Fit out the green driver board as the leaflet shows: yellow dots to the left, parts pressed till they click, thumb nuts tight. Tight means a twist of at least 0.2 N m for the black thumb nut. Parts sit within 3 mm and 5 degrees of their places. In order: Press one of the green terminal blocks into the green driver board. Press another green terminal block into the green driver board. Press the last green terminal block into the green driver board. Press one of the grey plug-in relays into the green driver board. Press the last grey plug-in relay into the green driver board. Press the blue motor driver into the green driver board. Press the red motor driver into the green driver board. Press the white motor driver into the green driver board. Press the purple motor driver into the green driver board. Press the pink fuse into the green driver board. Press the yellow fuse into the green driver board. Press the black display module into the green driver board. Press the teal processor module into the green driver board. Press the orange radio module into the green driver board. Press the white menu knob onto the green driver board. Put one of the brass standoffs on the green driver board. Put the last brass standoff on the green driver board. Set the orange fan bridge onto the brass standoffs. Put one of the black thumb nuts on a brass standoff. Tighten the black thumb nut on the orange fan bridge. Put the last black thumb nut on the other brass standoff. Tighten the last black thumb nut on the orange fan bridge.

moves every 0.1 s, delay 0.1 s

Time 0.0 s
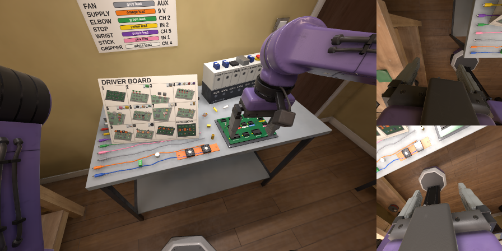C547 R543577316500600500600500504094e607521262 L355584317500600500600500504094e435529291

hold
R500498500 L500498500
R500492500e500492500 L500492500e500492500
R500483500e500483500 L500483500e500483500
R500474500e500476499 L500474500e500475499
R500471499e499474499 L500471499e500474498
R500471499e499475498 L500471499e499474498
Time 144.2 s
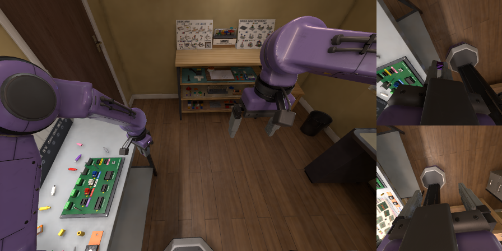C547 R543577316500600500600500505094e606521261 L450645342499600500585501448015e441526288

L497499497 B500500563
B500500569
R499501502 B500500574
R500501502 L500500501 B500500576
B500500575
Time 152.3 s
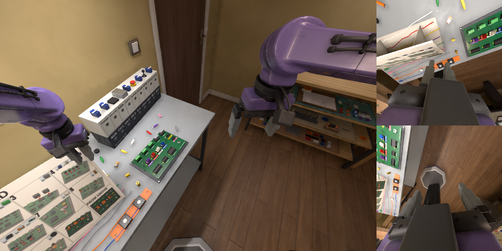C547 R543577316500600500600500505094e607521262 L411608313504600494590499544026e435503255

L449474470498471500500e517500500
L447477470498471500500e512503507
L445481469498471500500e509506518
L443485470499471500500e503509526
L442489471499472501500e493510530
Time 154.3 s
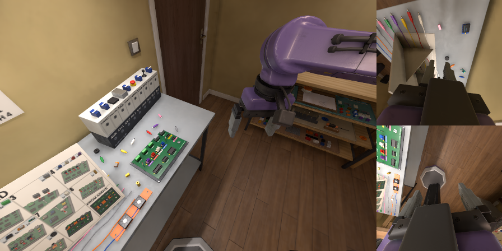C547 R543577316500600500600500505094e607521262 L320624259523596517433503574026e383531257

L492560482507471497500
L496558486507474499500
L499554490506479500500
L499545493504484500500
L500536496502489500500
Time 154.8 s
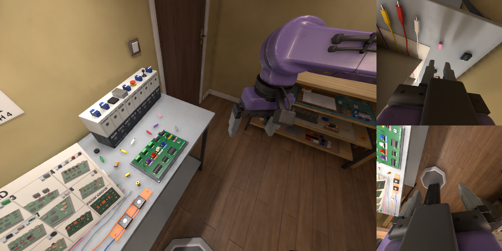C547 R543576316500600500600500505094e607521262 L317650253517592536409501542026e372545248

L499523498501494501500
L500512499
hold
hold
hold
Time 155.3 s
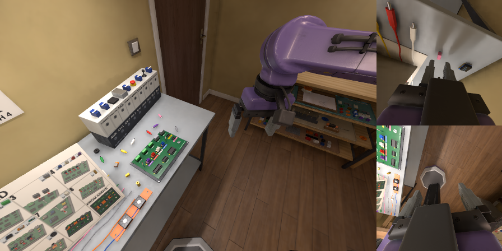C547 R543577316500600500600500505094e607521262 L317658252514591538406500535026e370551245

hold
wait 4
L501505500
L501510500
L501516500500501500500
L501517501
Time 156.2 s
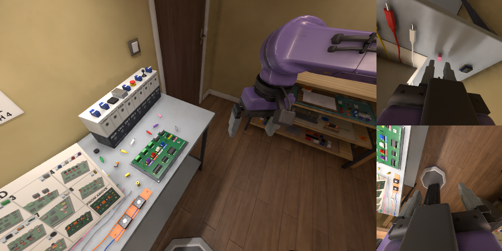C547 R543577316500600500600500505094e607521262 L317660252514591538406500535026e369552244

L500514500
L501510500
L500504500500500500500
hold
L500500500
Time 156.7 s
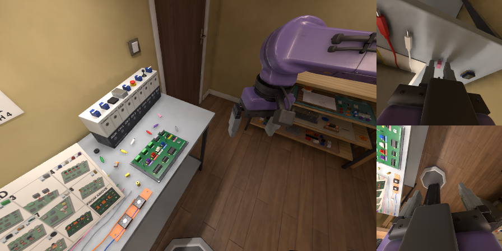C547 R543577316500600500600500505094e607521262 L317665252514591538407500536026e368556243

hold
L500500500500500500474
L500500500
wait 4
L500489500
L500478501
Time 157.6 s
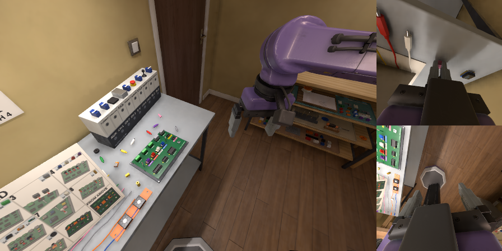C547 R543577316500600500600500505094e607521262 L317665252514591538407500536009e368556243

L501465503499500500500
L502459508497501499500
L504457521494502499500
L506460535490503499500
L510466546487503499500
